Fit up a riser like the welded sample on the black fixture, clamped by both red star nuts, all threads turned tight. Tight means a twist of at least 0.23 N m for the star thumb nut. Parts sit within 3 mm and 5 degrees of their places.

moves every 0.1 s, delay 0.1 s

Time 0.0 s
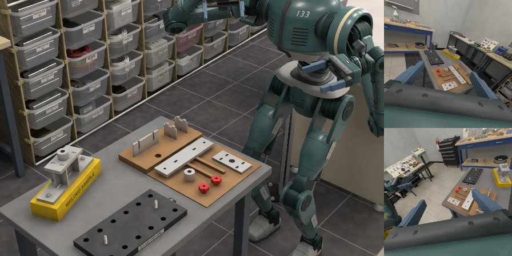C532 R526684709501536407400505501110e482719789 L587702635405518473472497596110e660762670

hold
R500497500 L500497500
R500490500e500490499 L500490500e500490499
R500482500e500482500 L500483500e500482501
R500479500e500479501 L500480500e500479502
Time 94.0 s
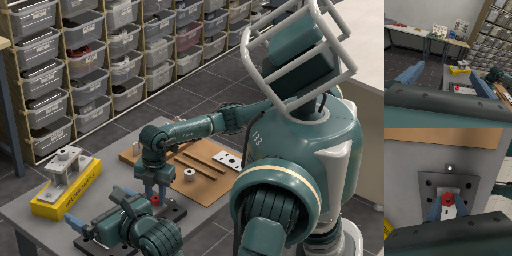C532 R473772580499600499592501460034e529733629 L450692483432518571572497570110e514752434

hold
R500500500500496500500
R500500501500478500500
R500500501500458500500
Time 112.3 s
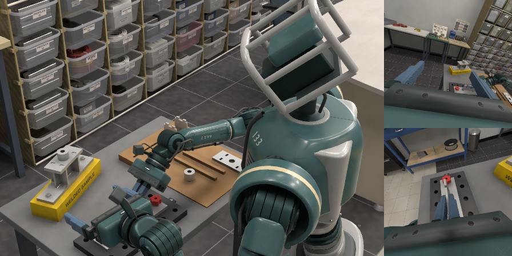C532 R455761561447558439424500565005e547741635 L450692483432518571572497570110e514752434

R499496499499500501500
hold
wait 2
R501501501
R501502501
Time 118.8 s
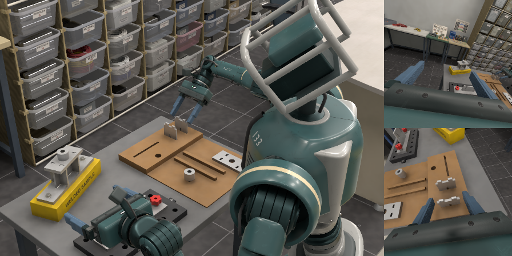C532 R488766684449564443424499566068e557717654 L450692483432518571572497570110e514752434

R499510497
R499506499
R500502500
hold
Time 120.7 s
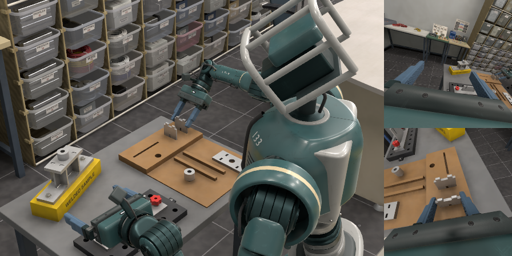C532 R487769683449564443424499565055e555718653 L450692483432518571572497570110e514752434

R500480500
R499477498
R497470490
R493463480
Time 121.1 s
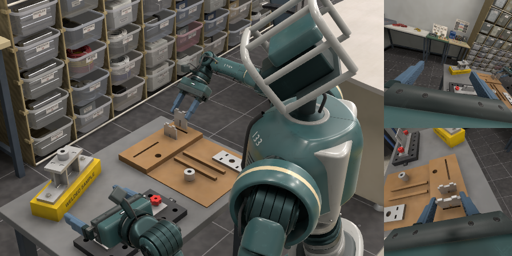C532 R487759682450565443424499566055e560716655 L450692483432518571572497570110e514752434

R490465469
R488471460
R486478453
R485483450
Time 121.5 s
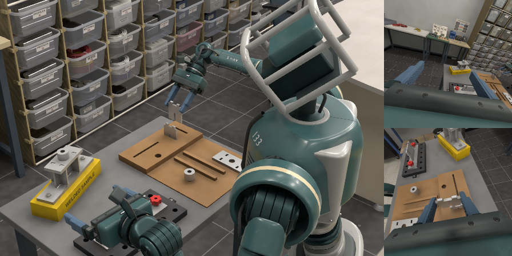C532 R483745667450565443424499566055e572714657 L450692483432518571572497570110e514752434

R485486449
R485489450
R484492449
R484494448
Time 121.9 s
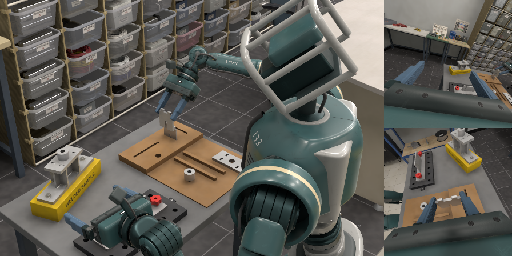C532 R476740645450565443424499565055e576713658 L450692483432518571572497570110e514752434

R484496448
R484497449
R485498449
R485498448
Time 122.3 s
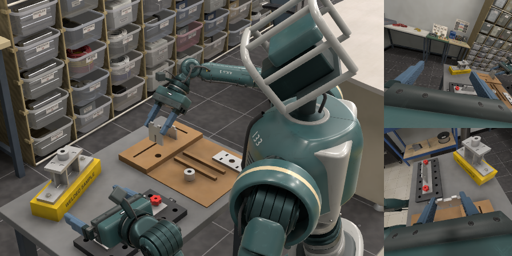C532 R469738621450565443424499565055e572716656 L450692483432518571572497570110e514752434

R485500448
R484501448
R484502449
R485502449
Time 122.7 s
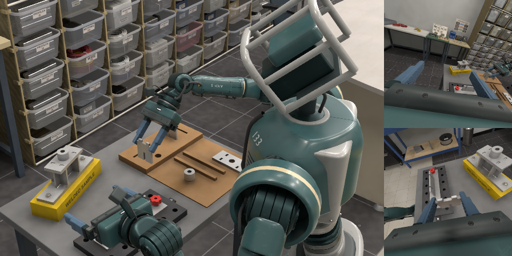C532 R462738598450565442424500565055e561721653 L450692483432518571572497570110e514752434

R486503448
R485505448
R485506450
R486506452
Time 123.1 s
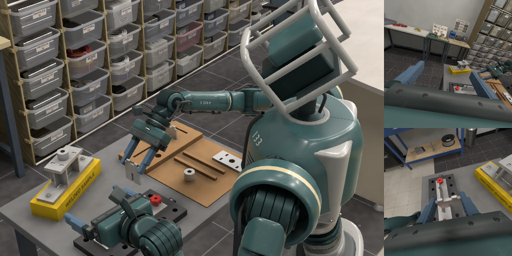C532 R456740575450565442424500565055e546727645 L450692483432518571572497570110e514752434

R488507459
R491507467
R494508476
R496508484
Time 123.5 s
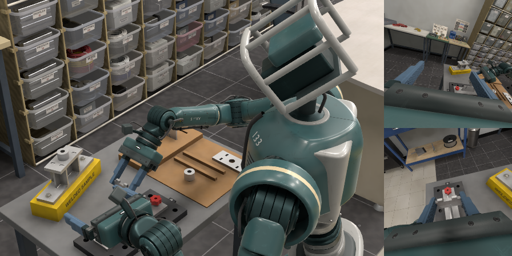C532 R451743558450565442424500565055e535731635 L450692483432518571572497570110e514752434

R498505492
hold
R500500500
hold
R500500500
R500504499
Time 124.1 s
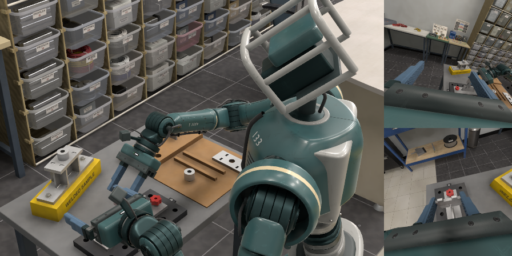C532 R450745555450565442424500565055e533733632 L450692483432518571572497570110e514752434

R500509499
R500512500
R500512500
R500511500
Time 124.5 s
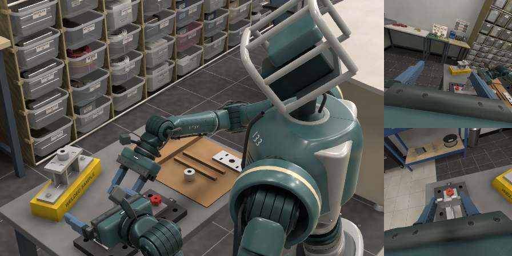C532 R450749554450565442424500565055e533734632 L450692483432518571572497570110e514752434

R500511499
R500510499
R500508500
R500505500
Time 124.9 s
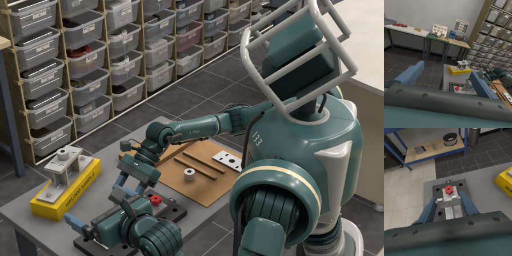C532 R450754554450565442424500566055e535736631 L450692483432518571572497570110e514752434

R500504500
R500503500
R500503500
hold
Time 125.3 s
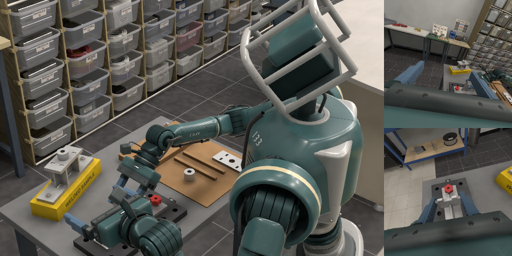C532 R450756554450565442424500566055e535737631 L450692483432518571572497570110e514752434

hold
hold
R500503500
R500507500
R501509500
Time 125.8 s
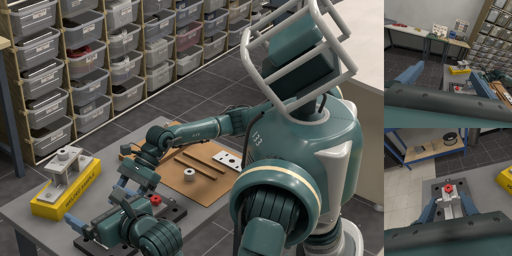C532 R450757554450565442424500566055e536737631 L450692483432518571572497570110e514752434

R500508500
R500509501
R500509500
R500507500
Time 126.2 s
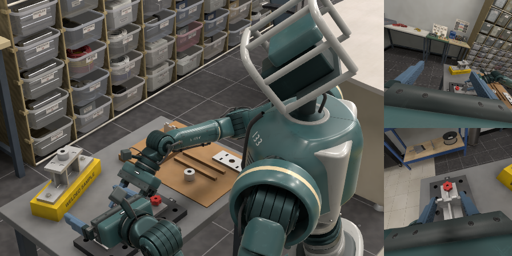C532 R450761554450565442424500565055e537739630 L450692483432518571572497570110e514752434

R500504500
hold
hold
R500500500500500500513
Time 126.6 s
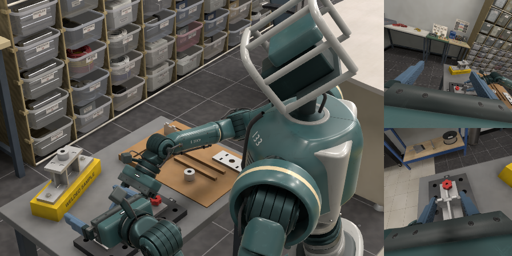C532 R450763554450564442424500566055e537739630 L450692483432518571572497570110e514752434

hold
hold
hold
hold
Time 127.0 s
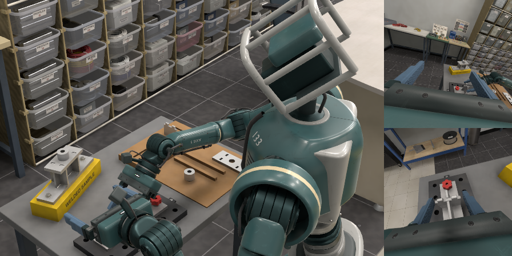C532 R450763554450564442425500566068e537739630 L450692483432518571572497570110e514752434

hold
R500493500500500500508
R500486501
R500482502
R501483505
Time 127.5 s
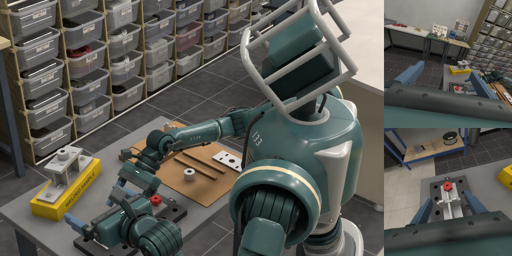C532 R450759555450564442425500566076e537738631 L450692483432518571572497570110e514752434

R504487517
R508491531
R511494542
R513497547
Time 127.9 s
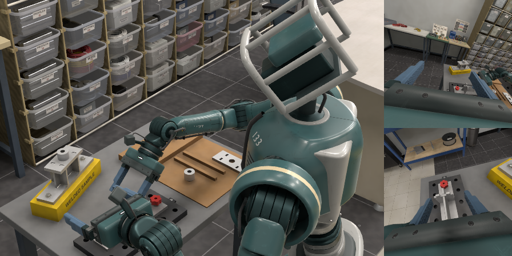C532 R452753564450564442424500566076e539735636 L450692483432518571572497569110e514752434

R513498549
R513498550
R513499550
R513500549
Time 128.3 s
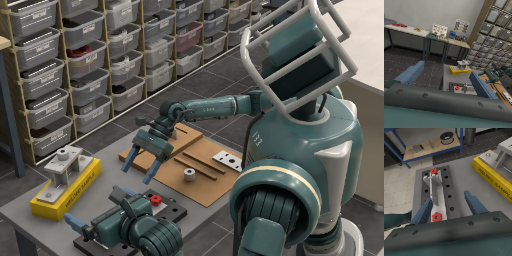C532 R458752587450564442424499566076e553729647 L450692483432518571572497569110e514752434

R513501549
R513501550
R513501550
R514501549
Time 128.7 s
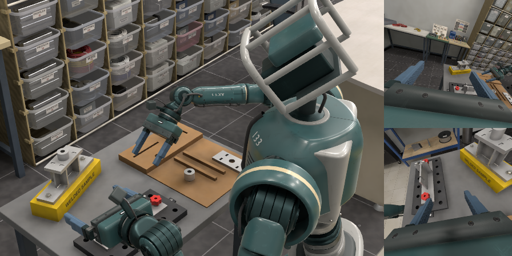C532 R464752609450564442424499565076e564724653 L450692483432518571572497569110e514752434

R513501549
R513502549
R513503549
R513503549
